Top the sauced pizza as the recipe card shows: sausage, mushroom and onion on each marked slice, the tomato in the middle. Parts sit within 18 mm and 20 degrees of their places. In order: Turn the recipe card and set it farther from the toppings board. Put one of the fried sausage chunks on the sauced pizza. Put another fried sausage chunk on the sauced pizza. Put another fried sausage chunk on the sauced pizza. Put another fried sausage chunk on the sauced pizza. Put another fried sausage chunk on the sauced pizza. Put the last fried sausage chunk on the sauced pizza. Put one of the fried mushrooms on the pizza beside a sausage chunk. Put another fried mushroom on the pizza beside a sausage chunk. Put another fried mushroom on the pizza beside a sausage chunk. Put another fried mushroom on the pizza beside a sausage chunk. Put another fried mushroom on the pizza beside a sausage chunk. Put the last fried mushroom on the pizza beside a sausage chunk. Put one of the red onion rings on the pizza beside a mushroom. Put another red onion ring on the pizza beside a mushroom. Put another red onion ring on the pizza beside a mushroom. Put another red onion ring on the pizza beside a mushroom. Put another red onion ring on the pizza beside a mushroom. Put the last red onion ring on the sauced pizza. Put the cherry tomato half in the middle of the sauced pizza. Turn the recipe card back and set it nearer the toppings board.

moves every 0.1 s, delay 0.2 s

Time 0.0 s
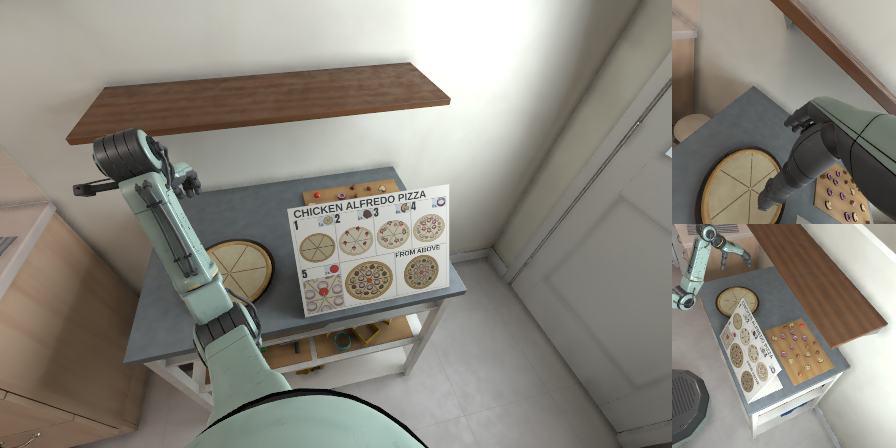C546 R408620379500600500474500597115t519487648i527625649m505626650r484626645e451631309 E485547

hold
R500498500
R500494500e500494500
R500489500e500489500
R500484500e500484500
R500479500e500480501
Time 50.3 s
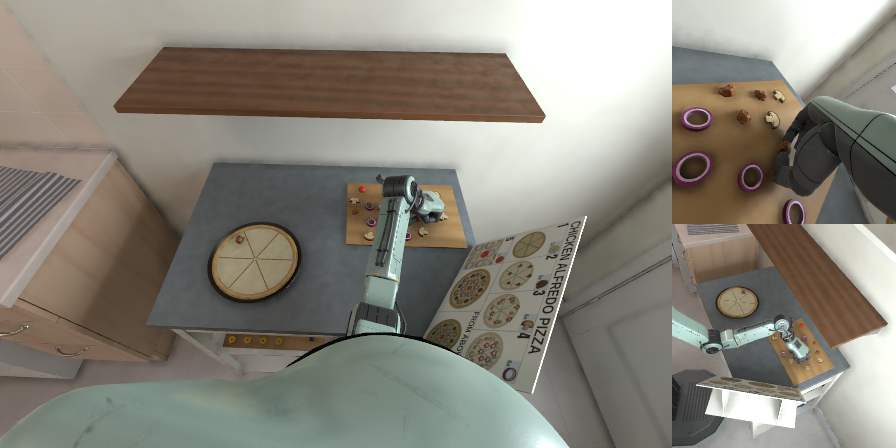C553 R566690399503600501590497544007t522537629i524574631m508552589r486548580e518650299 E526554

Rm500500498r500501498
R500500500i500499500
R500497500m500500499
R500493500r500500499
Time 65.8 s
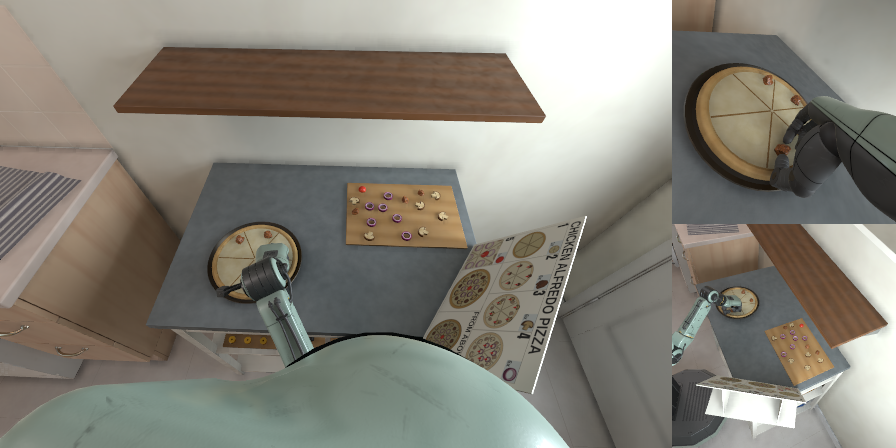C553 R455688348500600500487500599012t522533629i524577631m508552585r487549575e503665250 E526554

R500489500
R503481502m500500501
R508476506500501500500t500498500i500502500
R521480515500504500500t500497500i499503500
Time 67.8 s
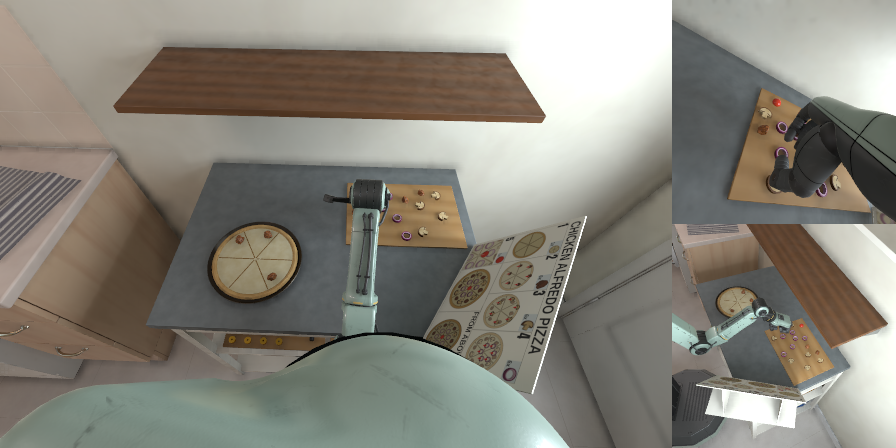C553 R525677394499600499534501594015t522532629i523581631m508552589r487548579e510656288 E526554

R545500531501509499500
R545500531501510499500
R544500531501510499500
R543501530501509499500
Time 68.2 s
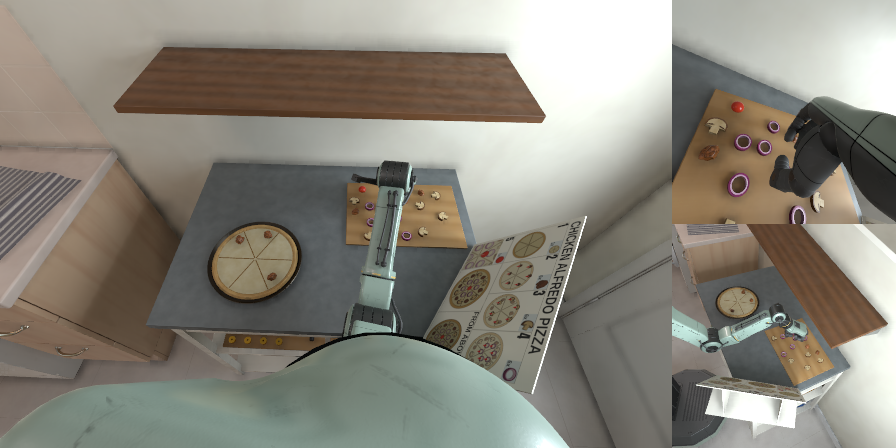C553 R544677408499600499546501589015t522532629i523581631m508552589r487548579e517649301 E526554

R540501528501508499500
R533503523501507499500
R526504518501505499500
R517505512501503499500
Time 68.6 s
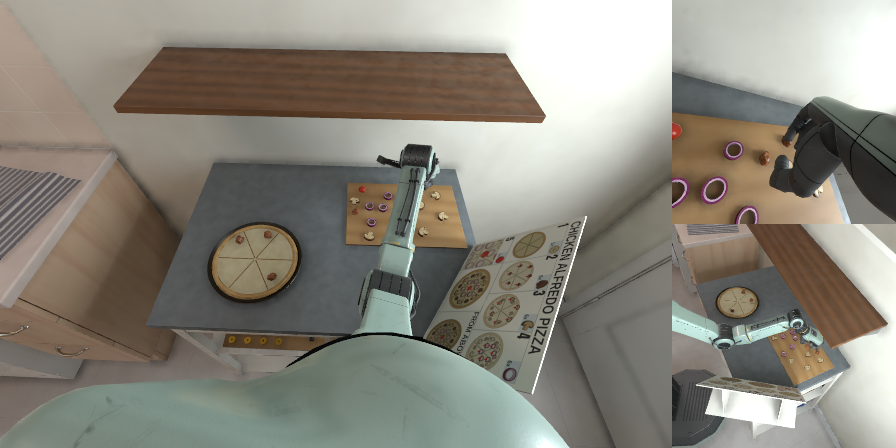C553 R564677420499600499558502582015t522532629i523581631m508552589r487548579e526638313 E526554

R509505507501502499500
R502504503501501499500
hold
hold
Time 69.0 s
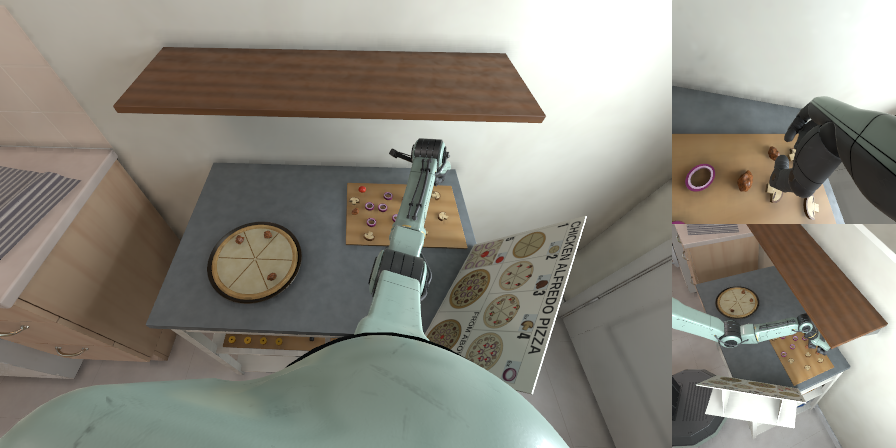C553 R572679426499600499562501578015t522532629i523581631m508552589r487548579e530631319 E526554

hold
R501510503502502499500
R502519504503504498500
R501522503502503498500
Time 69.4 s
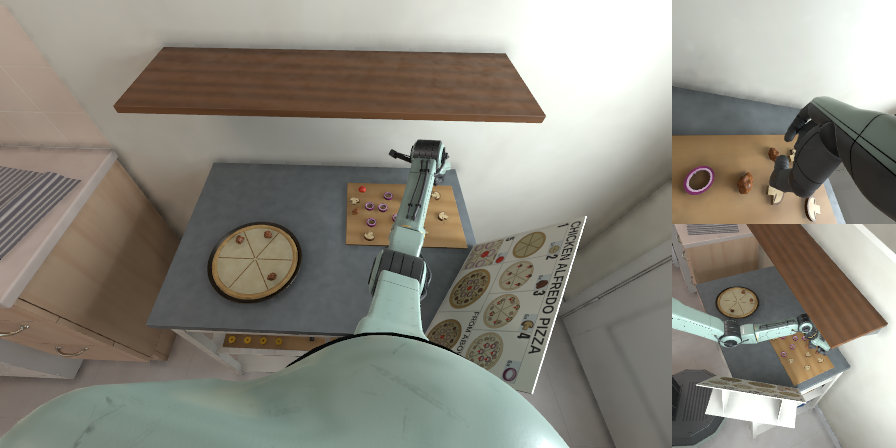C553 R572680426500600500563500578015t522532629i523581631m508552589r487548579e529631319 E526554

R501519502
R501513500
R500507499
R500504499
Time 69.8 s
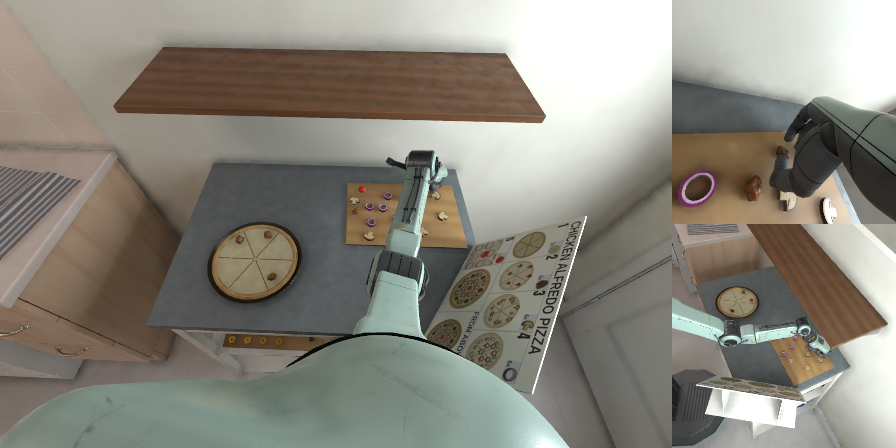C553 R573688428502600502566497575015t522532629i523581631m508552589r487548579e529631319 E526554

hold
hold
Rt500501500i500498500
Rt500505500i500495500
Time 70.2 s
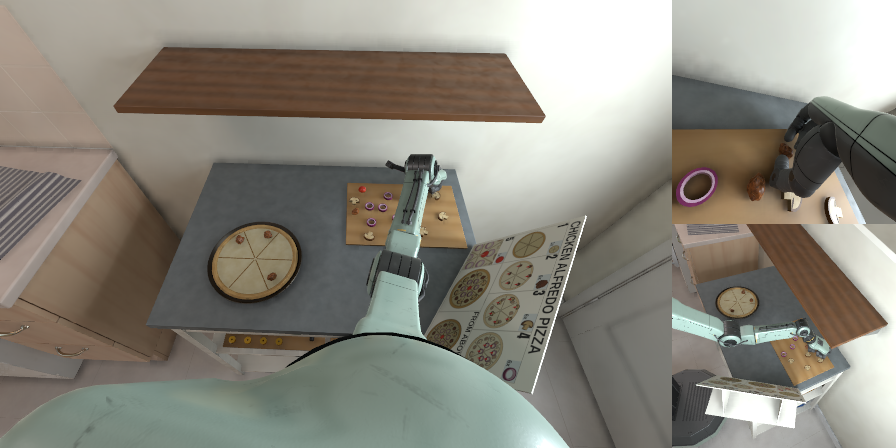C553 R573690428502600503566497575015t522532628i523580630m508552589r487548579e529632319 E526554

hold
Ri500495500
Ri500495500
hold
Rt500498500i500499500
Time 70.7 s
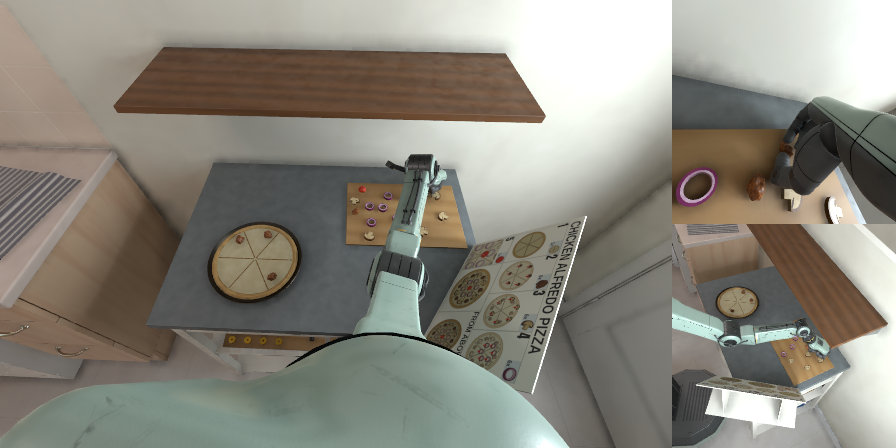C553 R573690428502600503566497575008t522537628i524576630m508552589r487548579e529632319 E526554

Ri500501500m500500498r500501498
Rt500501500i500499500m500500497r500501497
Rm500500497
hold
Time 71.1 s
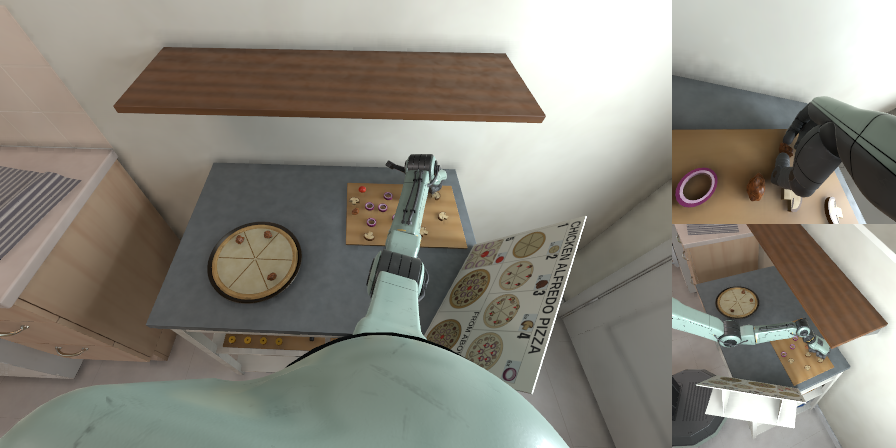C553 R573690428502600503566497575008t522536628i524574630m508552589r487548579e529632319 E526554

hold
R500501500
R500498500
R500494500
R500488501i501498499m500500499r500500499
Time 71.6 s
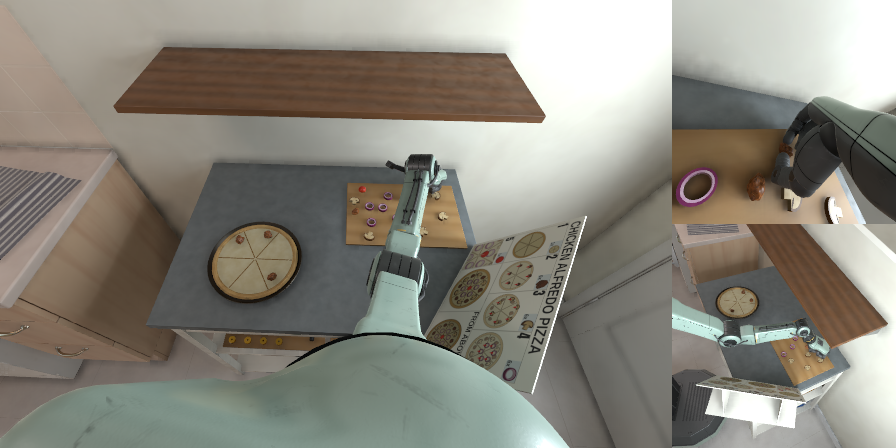C553 R573690428502600503566497575007t522537629i524573631m508552586r487549576e529632319 E526554

R500483500
R500481500
R500484500
R500490500
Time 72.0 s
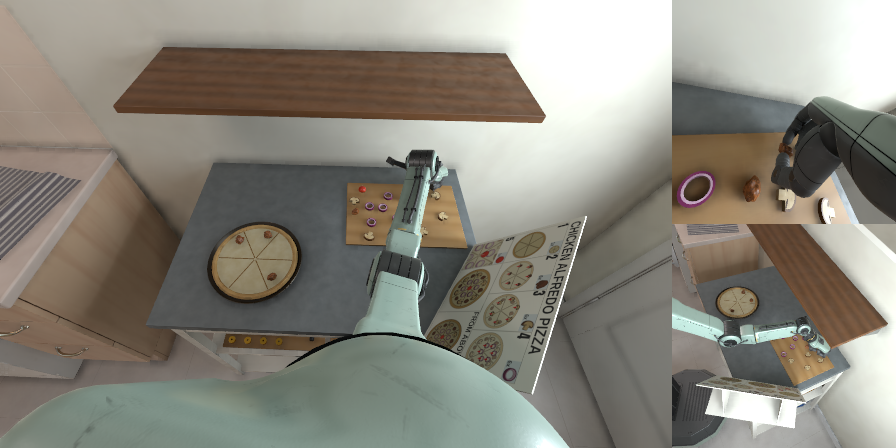C553 R573685428502600503566497575007t522536629i524573630m508552585r487549576e529632319 E526554

hold
hold
hold
R498496499498499501500
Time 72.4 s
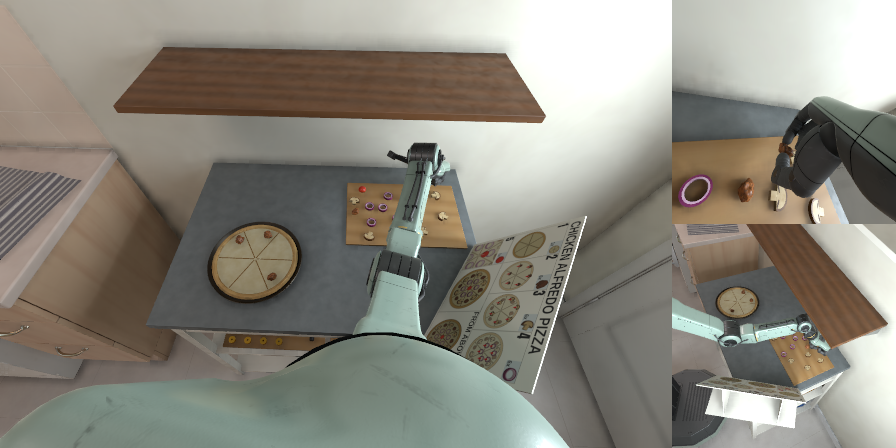C553 R573681428502600503566497575007t522536629i525573630m508552585r487549576e529632319 E526554

R494492497497499502500
R486491492498498502500
R476493486499496501500
R466495479500494500500
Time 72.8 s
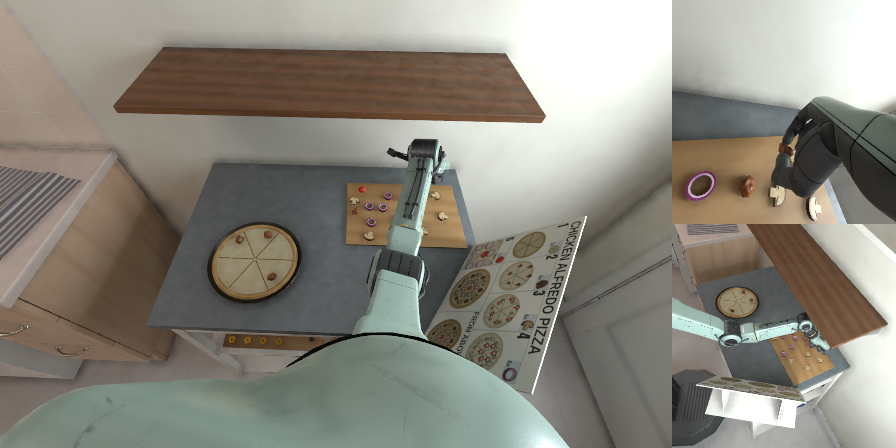C553 R571679427500600500565500576007t522536629i525573630m508552585r487549576e529631319 E526554

R459497475500492500500
R455499472499492500500t501502499
R453500472499492501500
R453501472499491501500
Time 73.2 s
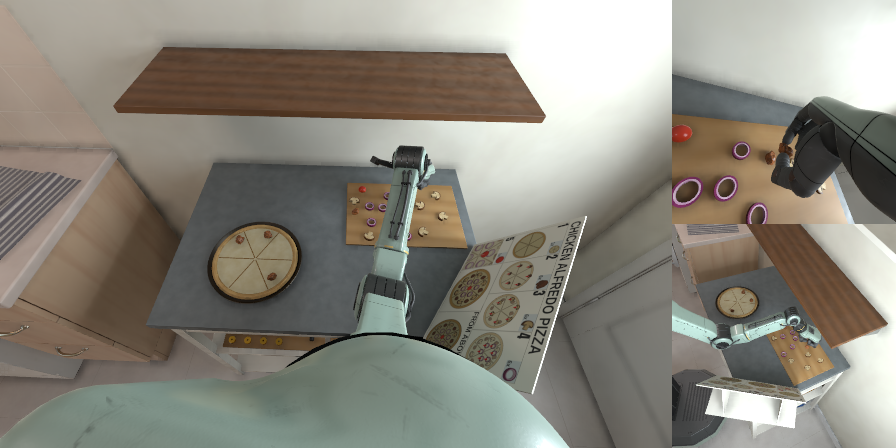C553 R556676417501600501557499582007t522536629i525573630m508552585r487549576e522641311 E526554

R453501471499491500500
R452501471499491501500
R452501471499491501500
R452501471499491501500
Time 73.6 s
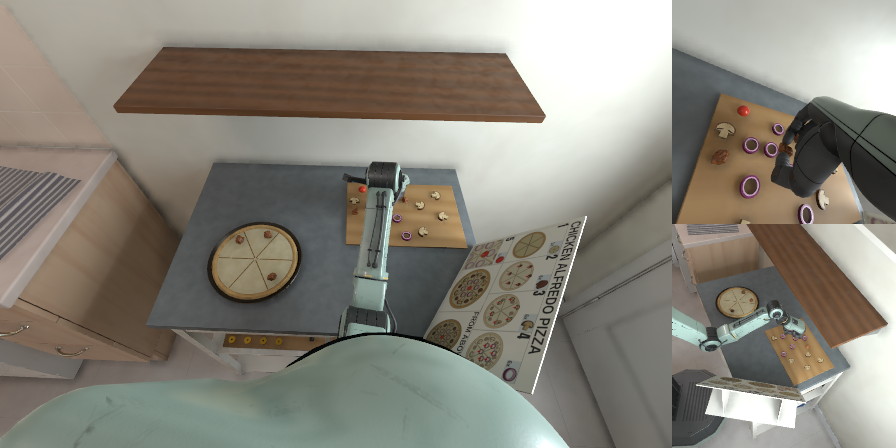C553 R535676405501600501546499589007t522537628i525573630m508552585r487549576e513651298 E526554

R452501471499492501500
R452501471499492501500
R452501471499491500500
R452500471499491500500
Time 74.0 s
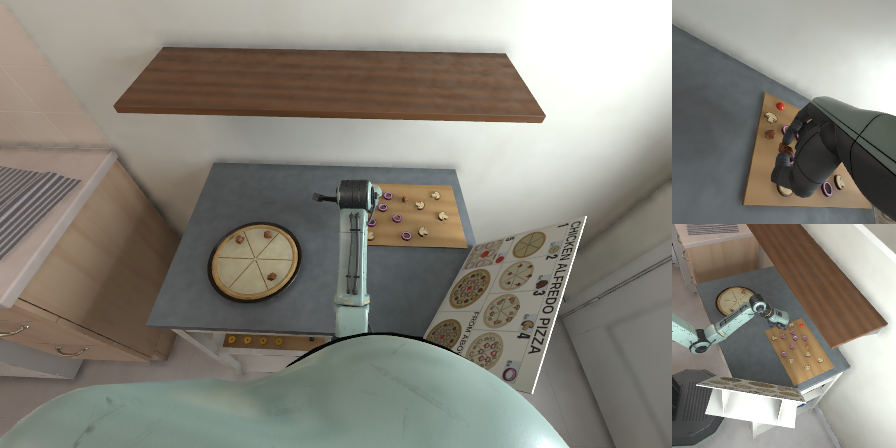C553 R514676392500600501534499594007t522537628i525573630m508552585r487549576e507657286 E526554

R453500472499491501500
R453501471499491501500
R452501471499491501500
R452500471499491501500
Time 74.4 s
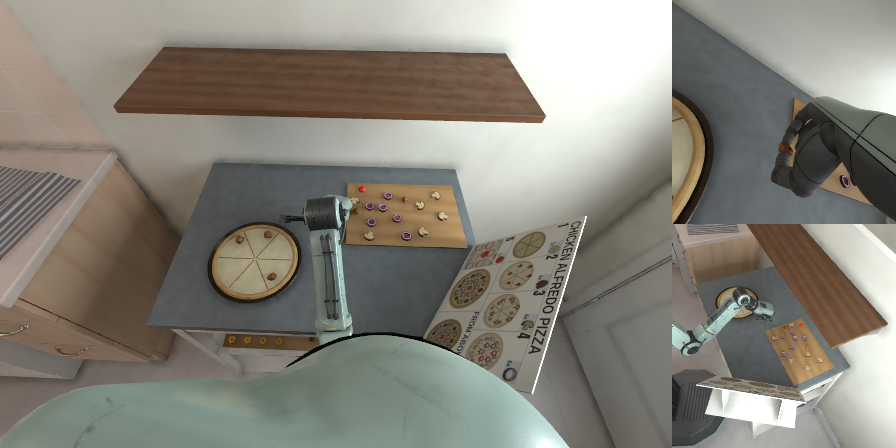C553 R493676379501600501521499598007t522537628i525573630m508552585r487549576e502661275 E526554

R452500471499492501500
R452501471499492501500
R452501472499491501500
R452501471499491501500
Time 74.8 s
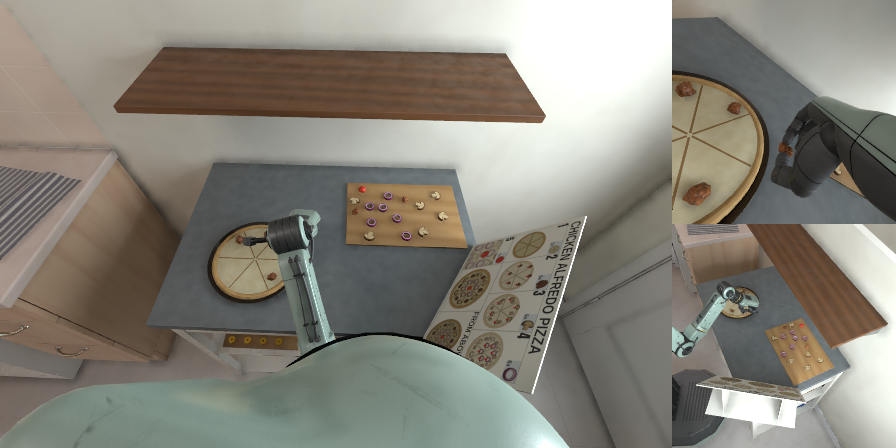C553 R472676366501600501509499600007t522537628i525573630m508552585r487549576e499663267 E526554

R453500471499491501500
R454502472499491501500
R455504473499492501500
R460508476499493501500
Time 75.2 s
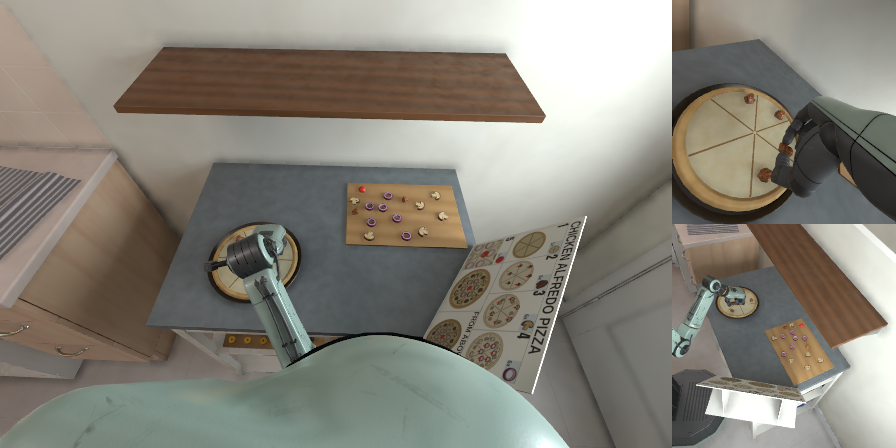C553 R451676354500600500496500600007t522537628i525573630m508552585r487549576e497663262 E526554

R468513481500494500500
R481518488
R492521495499498501500
R498517499
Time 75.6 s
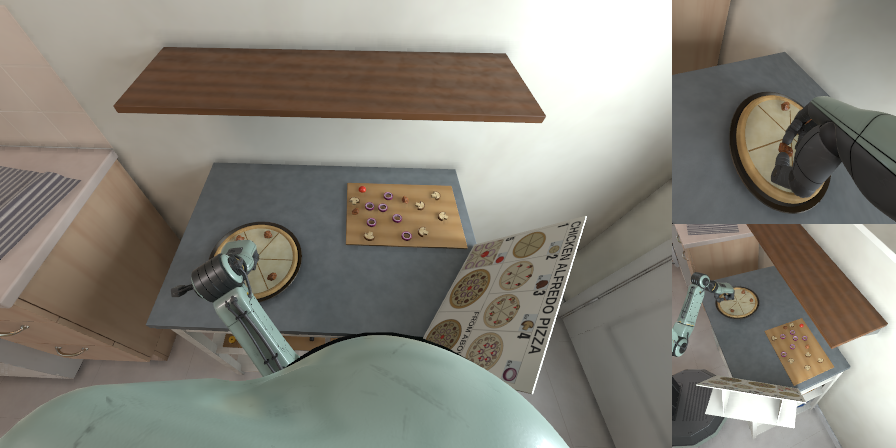C553 R436681344501600500486500599007t522537628i525573630m508552585r487549576e495663259 E526554

R500511500500500501500i500499500
R500506500t500501500
R500503499t500499500i500501500
R500502500
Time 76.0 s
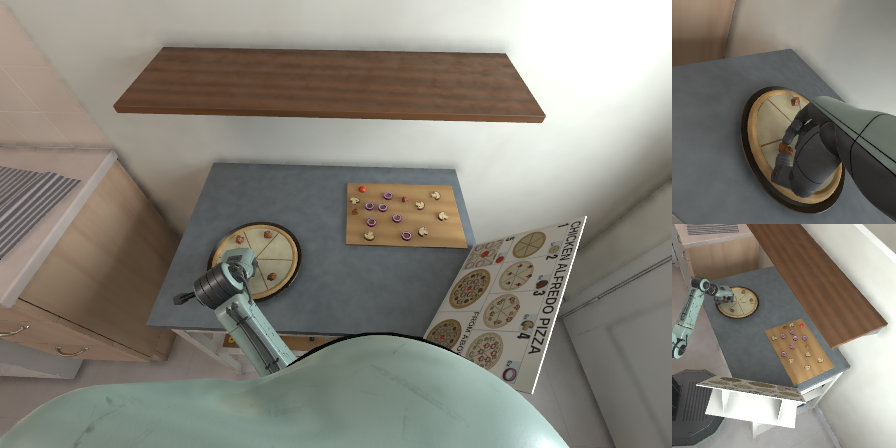C553 R435687344500600500485500599007t522537628i524573631m508552585r487549576e497664256 E526554

Rt500499500i500501500
R500500500t500498500i500501500
Rt500497500i500502500
Rt500498500i499504500m500500501r500500501
